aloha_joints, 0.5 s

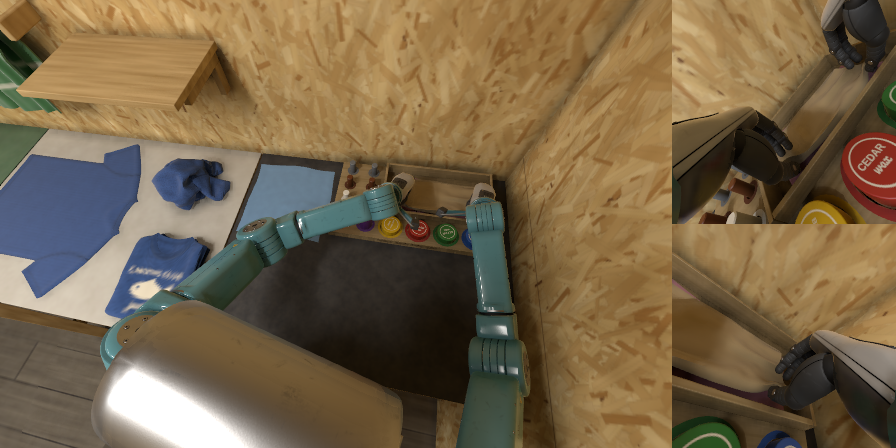R joints 65 9 -35 65 10 -65 31, 739 -153 38, 19 -1 -98, 98 -4 19, 21, tips 15 29 124, 21 65 125, 4 65 125. L joints 71 7 -59 73 14 -72 54, 686 32 40, 19 0 -98, -98 2 -19, 20, tips 15 -29 124, 21 -64 125, 4 -64 125. Torso joints 215. Base. Camera 195 -58 781, 40 26 -88, 46 -89 -6
[1.239, 0.131, -1.033, 1.282, 0.244, -1.265, 0.938, 0.21, 0.015, -0.029, 0.124, 0.021, -0.064, 0.125, 0.004, -0.064, 0.125, 1.134, 0.165, -0.602, 1.141, 0.172, -1.140, 0.547, 0.21, 0.015, 0.029, 0.124, 0.021, 0.065, 0.125, 0.004, 0.065, 0.125, 0.215, 0.000, 0.000, 0.000]

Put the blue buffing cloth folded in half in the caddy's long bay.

[1.267, 0.130, -1.013, 1.304, 0.261, -1.314, 0.926, 0.20, 0.015, -0.030, 0.124, 0.021, -0.064, 0.125, 0.004, -0.065, 0.125, 1.162, 0.167, -0.592, 1.167, 0.192, -1.186, 0.527, 0.21, 0.015, 0.029, 0.124, 0.021, 0.065, 0.125, 0.004, 0.066, 0.125, 0.215, 0.000, 0.000, 0.000]
